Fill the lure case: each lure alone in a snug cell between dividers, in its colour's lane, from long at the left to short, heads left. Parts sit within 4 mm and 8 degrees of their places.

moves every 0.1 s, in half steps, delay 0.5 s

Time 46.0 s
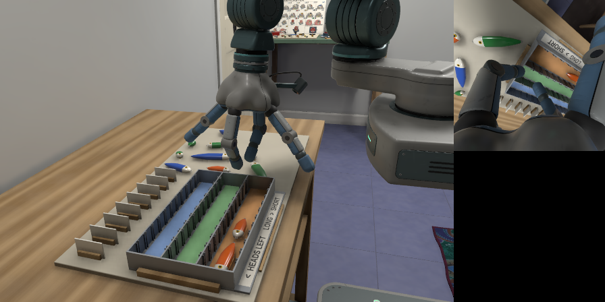C523 R504568412491599493449490415027t500476657i623500639m500522657r377500639e549451446

R511528569503514495500
R506522542502510496500
R503512519r501500501
Ri501500499
hold
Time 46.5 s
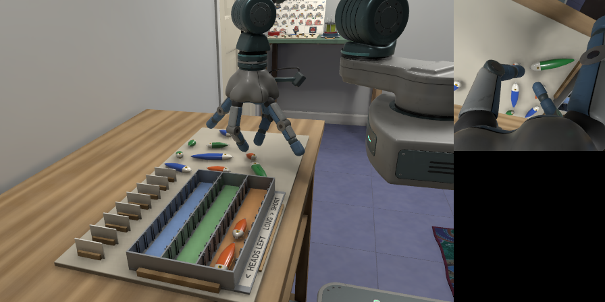C523 R509574445498600499431498428027t500476657i621500641m500522656r378500640e552451458

R500502500
Ri499500501
Ri499500501
hold
R498510494t500501500i501500499m500499500
R494522484500498500500i501500499e489512493
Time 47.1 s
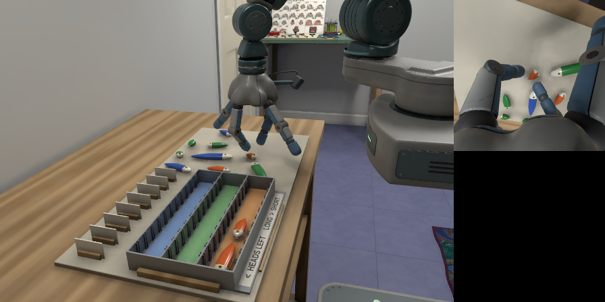C523 R511577453500600500427500432027t500476657i621500641m500522656r378500640e550453461

R495526481e484514490
R497522490t500499500i503500497m500502501r497500498
R497516497t500501500i501500499m500499500r499500499
R500510500t500504501i502500498m500497501r498500498
R500506500t500504500
Rt500505500m500496500
Rt500505500i501500499m500495500
